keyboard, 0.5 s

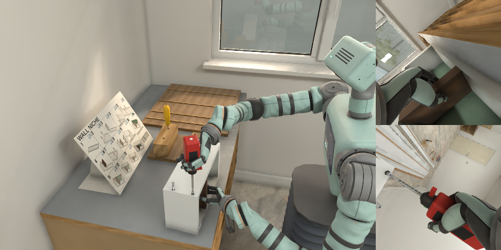R -30 587 733, -91 36 -21, 24 6 -97, 11, tips 12 23 105, 17 52 100, 4 41 90. L 29 833 854, -95 17 27, -28 0 -96, 11, tips 13 -27 104, 20 -51 105, 6 -51 104. Base. Camera 912, -1 52 85, 100 2 0

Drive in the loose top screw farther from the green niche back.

R> f1 x11 L> x11 thumb 1 -1 -1
